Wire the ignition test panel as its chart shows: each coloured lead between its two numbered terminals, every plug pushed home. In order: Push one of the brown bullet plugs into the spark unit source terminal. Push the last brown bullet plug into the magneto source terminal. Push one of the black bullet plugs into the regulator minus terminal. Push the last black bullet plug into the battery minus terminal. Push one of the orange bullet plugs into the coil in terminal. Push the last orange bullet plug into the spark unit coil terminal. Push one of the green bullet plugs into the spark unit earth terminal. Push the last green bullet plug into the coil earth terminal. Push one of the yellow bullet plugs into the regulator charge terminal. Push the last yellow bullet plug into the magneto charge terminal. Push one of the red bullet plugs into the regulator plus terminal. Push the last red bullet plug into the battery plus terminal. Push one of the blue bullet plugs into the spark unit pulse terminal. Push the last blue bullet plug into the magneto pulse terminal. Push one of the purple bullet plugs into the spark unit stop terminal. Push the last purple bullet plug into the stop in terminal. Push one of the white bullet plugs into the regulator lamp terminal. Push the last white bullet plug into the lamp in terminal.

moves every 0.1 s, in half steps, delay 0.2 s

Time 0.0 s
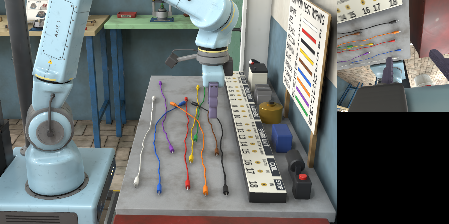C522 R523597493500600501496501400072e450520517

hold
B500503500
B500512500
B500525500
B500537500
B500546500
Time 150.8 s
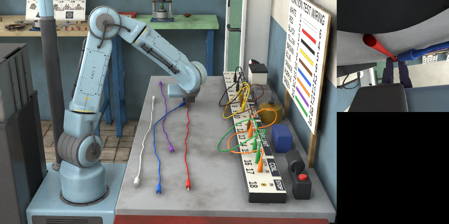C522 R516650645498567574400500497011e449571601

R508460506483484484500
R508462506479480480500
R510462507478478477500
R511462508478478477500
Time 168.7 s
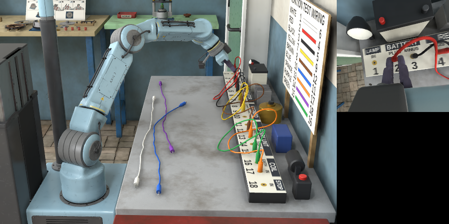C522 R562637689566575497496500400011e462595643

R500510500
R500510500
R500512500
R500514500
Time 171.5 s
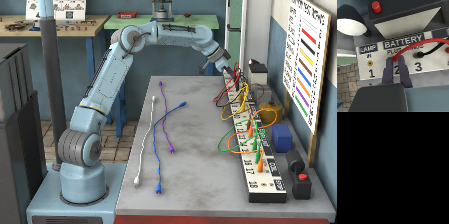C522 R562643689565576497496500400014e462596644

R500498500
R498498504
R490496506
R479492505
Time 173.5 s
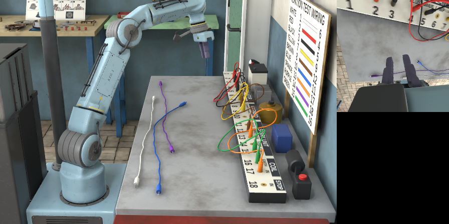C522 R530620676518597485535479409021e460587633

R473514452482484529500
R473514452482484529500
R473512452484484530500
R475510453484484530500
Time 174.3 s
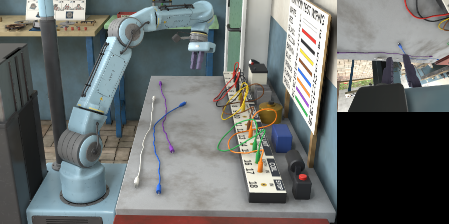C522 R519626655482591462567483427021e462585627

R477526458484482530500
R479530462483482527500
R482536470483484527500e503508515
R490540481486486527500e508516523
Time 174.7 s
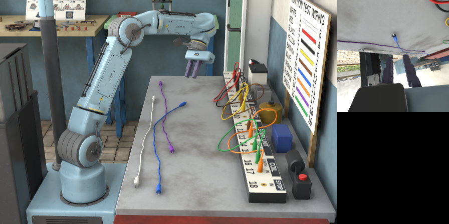C522 R514631645468579448578491438021e463584626

R494538490490488519500
R498534495494494511500
R500524500497498505500
R500512500
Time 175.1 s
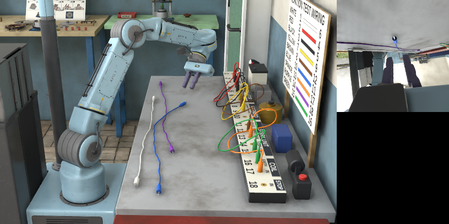C522 R511639641462568438585499447021e464586629

hold
R500500500
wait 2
R500498500501504494500
R502496501500508487500
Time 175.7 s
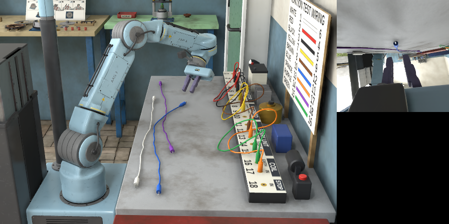C522 R511641641461567437585500447021e465587630

R502492501500514482500
R501492503503520477500
R500492500503522472500
R500490500503524472500
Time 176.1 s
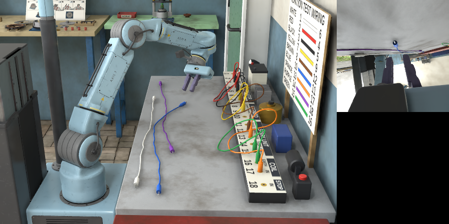C522 R512640641463571440581493442021e464586629

R502490501503524472500
R502490501504526475500
R499490502504526475500
R502490501504526475500
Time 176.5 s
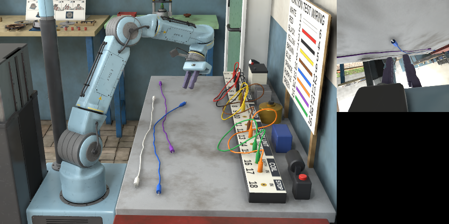C522 R512638641468579448567479428021e460583625

R500490500506528476500
R501490498508528477500
R501490498508528477500
R501490498507528479500
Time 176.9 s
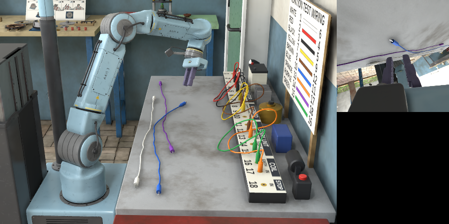C522 R512636642474586457546472416021e456580622

R501490498508530480500
R500490496508530480500
R500490496508530480500
R498490495509530482500
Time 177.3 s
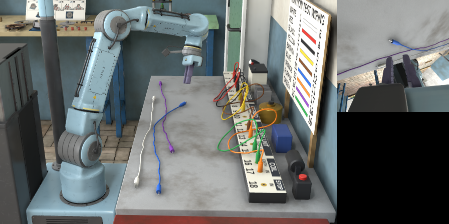C522 R512634641480592467521471407021e452576617

R499490493511532483500
R499492493511532483500e477488479
R499494493510532485500
R497494492510530485500
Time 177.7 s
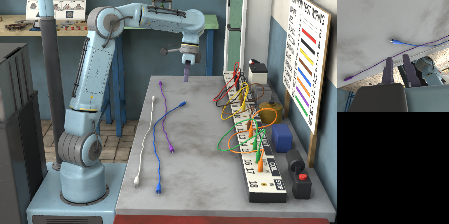C522 R512632640487597478494477403021e448573612

R498496490512532486500
R496496491514532487500
R498496490514532487500
R497496489515532490500
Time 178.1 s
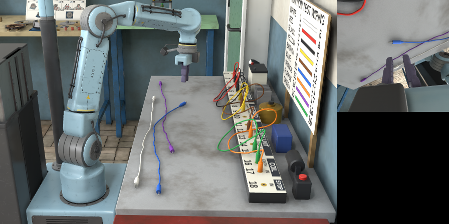C522 R512631638494599488468487406021e443571606

R497500489515532490500
R497500489515532490500
R497498489515532492500
R498500490517532493500
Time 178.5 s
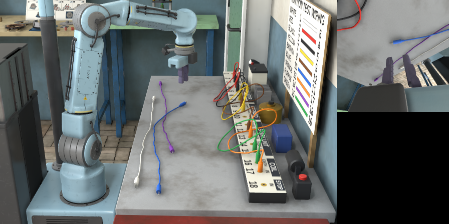C522 R511630636502600499446500416021e439568598

R497500489517532493500
R497500489517532493500
R497502489519532494500
R497502489520532497500
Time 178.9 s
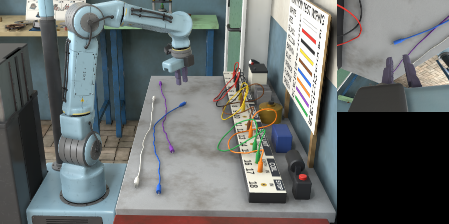C522 R510630633508599510427513433021e435567589

R497502489520530497500
R495502488520530497500
R495502488521530500500
R497502489521532500500
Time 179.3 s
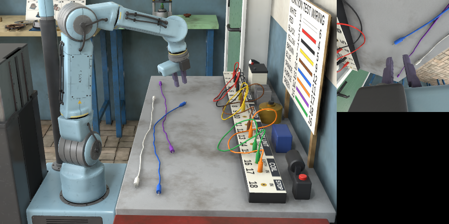C522 R510631631516596522414524455021e432566581

R498504490521530500500
R497504489521528502500e488502462
R497506489523528503500e487504464
R497506489523528503500e484504467
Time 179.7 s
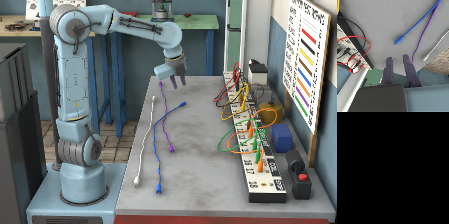C522 R509632629523592532406529481021e428567573

R496506491523528503500
R497506489523528503500
R496508491524528506500
R497508492526526507500
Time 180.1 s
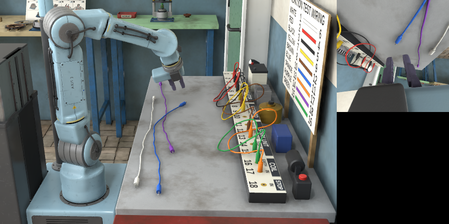C522 R508633626528586542404528507021e425567566

R497510494526526507500
R497510494526526507500
R497510494526524507500
R498510495526522507500
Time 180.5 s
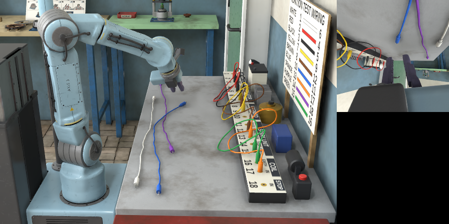C522 R508635625534579551407519532021e422568561

R498510495525520509500
R497512496520518508500
R499518497513510505500
R500524500506504501500
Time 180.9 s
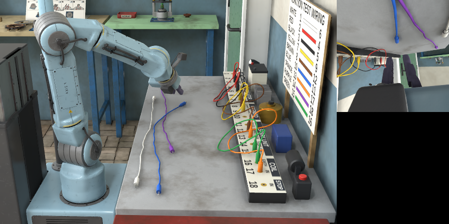C522 R507637624539570559414506550021e422570556

R500518500
hold
hold
hold
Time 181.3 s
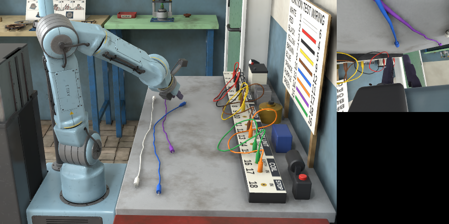C522 R507641623541567562417501555021e424570553

R500502500
hold
R500500500502500501500
hold
hold
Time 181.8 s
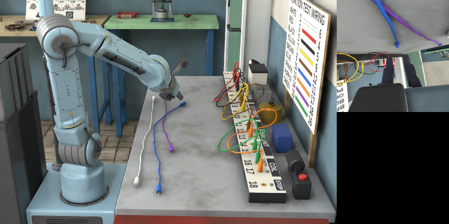C522 R507641623541567562416501555021e424570553

R507508513e517498502
R514516525e535496511
R518524534e546496520
R516528533e549496523
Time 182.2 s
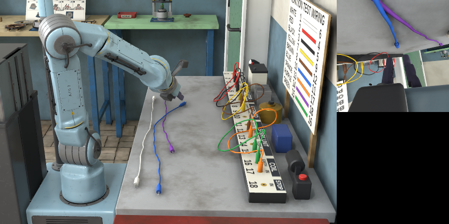C522 R508643625541567562417500555021e426570552

R514530525e543500516
R507528513e538504502
R504522505500498500500e527506492
R502514501e519506490
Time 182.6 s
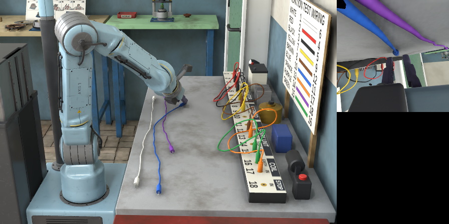C522 R511649631541567562416500555021e436570557

Re510504494
R500504500
hold
hold
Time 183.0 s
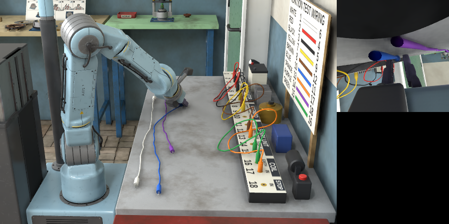C522 R512651632540567563416500554021e441571555

R500504500498500499479
hold
hold
hold
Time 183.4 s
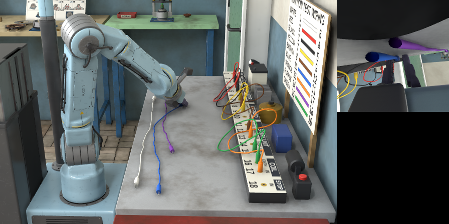C522 R511651632540567563416500554018e441571554

hold
hold
R503502499
R504488497
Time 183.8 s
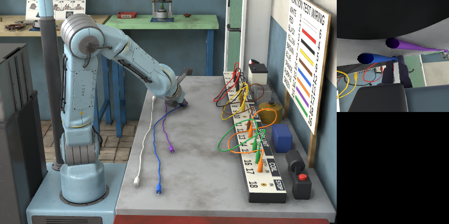C522 R512651632540567563416500554011e441571555

R505472496496500498500e464488526
R503460495491492495500e456488531
R505456491486484493500e457490530
R506452489480480492500e465492524
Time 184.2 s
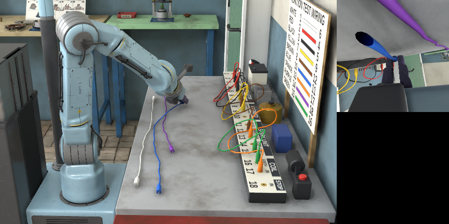C522 R512647631540568562416502553011e437570558

R507452488476478490500
R508456481475476487500
R509458478475476487500
R512460473475476487500
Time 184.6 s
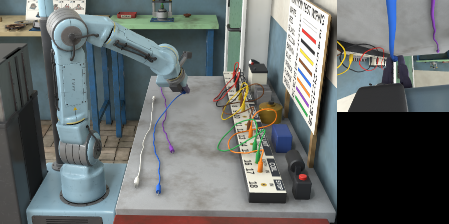C522 R513637629537574556409516538011e429568563

R513466471474476489500
R515470467474476489500
R516472465475476487500
R515474463477476488500
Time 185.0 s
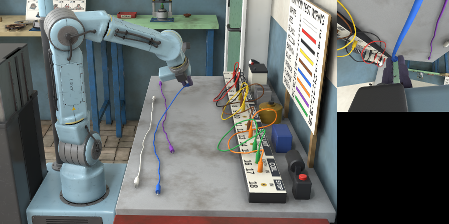C522 R516628622534581548406530516011e427568563

R514476460475476487500
R514478460474476489500
R517478459474476489500e505500494
R517480459475476487500
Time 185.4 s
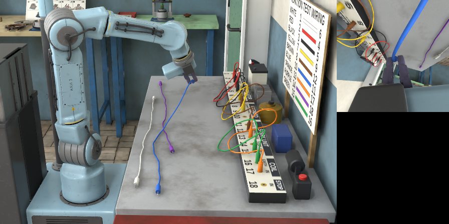C522 R519622614534585539409540491011e427568563

R515480458475476487500
R515482458475476487500
R517482459475476487500
R517482459475476487500
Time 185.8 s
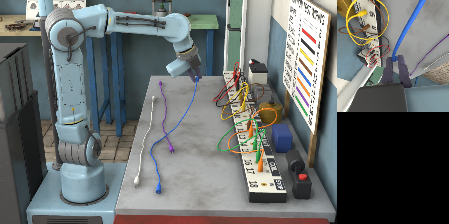C522 R523618604536589529417545467011e428568561

R516482461474478489500
R517484459474478489500
R517486459475476487500e502504488
R518488457475476487500e502504483
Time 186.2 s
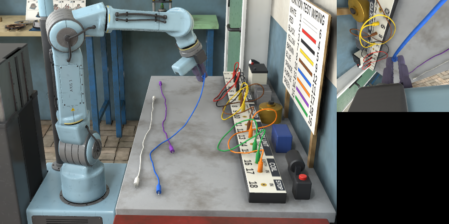C522 R526614595540590519429544444011e428568561

R519490456475476487500
R521496457475476487500
R521500457475476487500
R525506461475476487500
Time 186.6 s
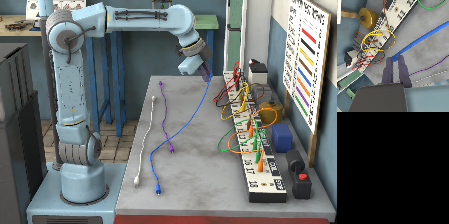C522 R530612586546588511446537424011e428569558

R529512466475476487500
R533520472475476487500
R536524478475476487500e517502498
R537526486475476487500e521502502
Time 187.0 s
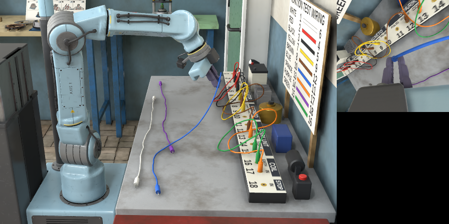C522 R536614578553585504465526410011e429569557

R536528492475478487500e521500507
R537530495475478487500
R539532498477476488500e528502499
R541536499484484492500e538506493
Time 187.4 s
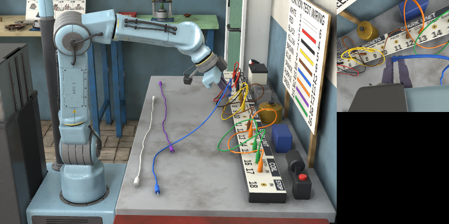C522 R545620575561579499485510402011e434570557

R544542498491492495500e548512482
R543544500495496497500e551516477
R534544500
R522538500
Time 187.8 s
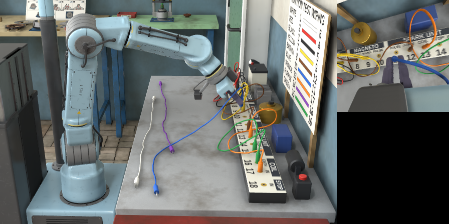C522 R554628574565576497496500400011e442571555

R509524500
R503514499
R500506500
R500504500
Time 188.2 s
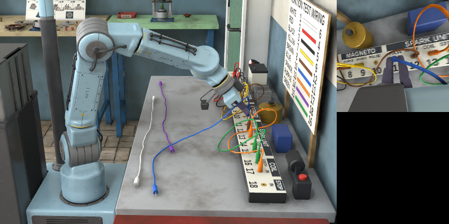C522 R558635574566575497496499400011e449573553

hold
hold
hold
R499506502
R499512502
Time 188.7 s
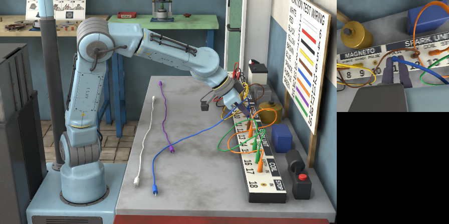C522 R558636574566575497496499400011e450573553

R500514500
R500512500
R502512501
R500510500
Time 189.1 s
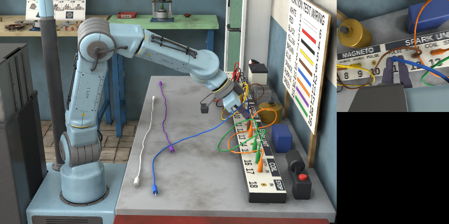C522 R558638574566575497496499400011e450573553

R500510500
R500512500
R500510500502500501500
hold
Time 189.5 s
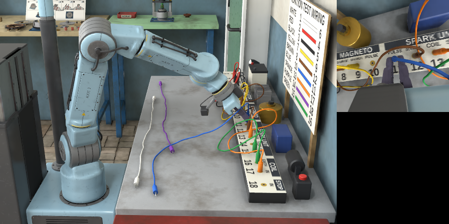C522 R558640574566575496496499400011e451573553

hold
hold
R500508500
R500514500
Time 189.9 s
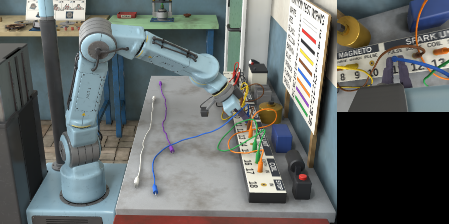C522 R558641574566575497496500400011e451574553

R500520500
R500524500
R502522501
hold
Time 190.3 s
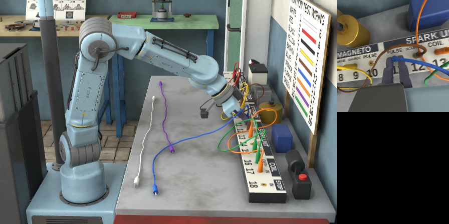C522 R558642574566575497496499400011e451573554

hold
R500510500
R500502500
R500500500
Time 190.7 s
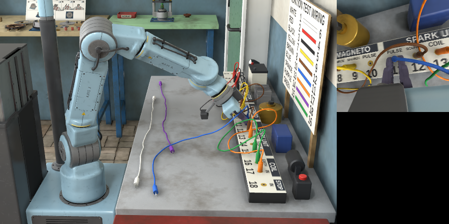C522 R558642574567574497496499400011e452573554

R500498500
hold
hold
R499496502500500500510
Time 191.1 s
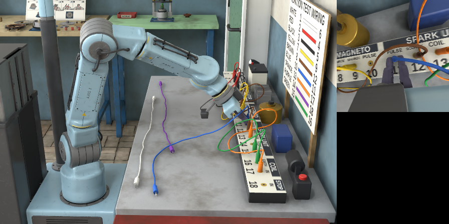C522 R558642574566575497496500400011e452574553

hold
hold
R501502498
R500502500
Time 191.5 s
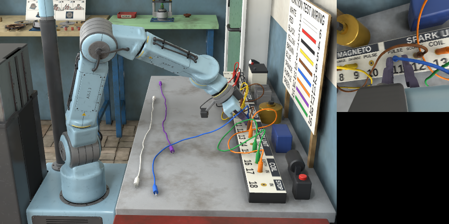C522 R558642574566575497496500400021e452574553

R498500504
R490496506
R481490506
R471480503e466486518
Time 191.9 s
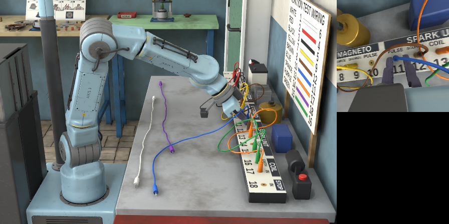C522 R558642575566575497496500400021e452574553

R466468500e454484523
R463462501
R463460501
R465458502e457498484
